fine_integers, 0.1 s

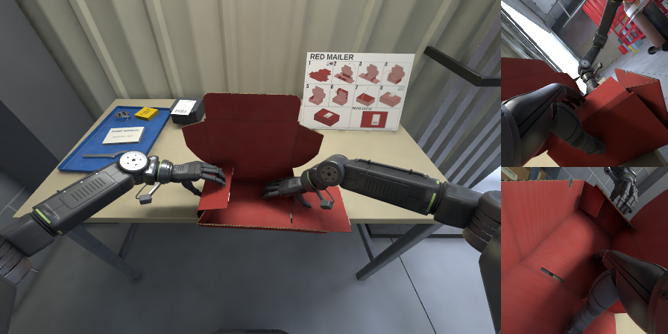R 491 -110 779, 4 0 -100, 22 98 0, 81, tips 12 -31 89, 17 110 90, 3 111 91, -10 111 88, -26 105 70. L 491 116 859, 5 -57 -82, -7 82 -57, 75, tips 13 4 104, 18 -83 105, 4 -84 105, -10 -83 102, -24 -83 88. Base. Head 0 47. Camera 129 2 1337, 68 0 -73, 0 -100 0
49127,-11037,77875,3404,30846,8,8060,1213,-3150,8923,1745,11019,8972,293,11103,9068,-1028,11119,8755,-2617,10511,6975,49051,11607,85887,-1279,29667,-9375,7485,1253,375,10427,1823,-8319,10469,377,-8422,10515,-1039,-8288,10233,-2364,-8300,8844,0,0,0,16,8216

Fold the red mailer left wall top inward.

49088,-11237,76940,3500,31098,-29,8060,1118,-3143,8923,1737,11015,8976,272,10897,9224,-1023,11110,8761,-2596,10533,6957,49285,12486,87160,-1511,29259,-10252,7360,1258,387,10425,1719,-8217,10570,329,-8267,10572,-1034,-8356,10227,-2358,-8303,8880,6,10,2,-7,8216
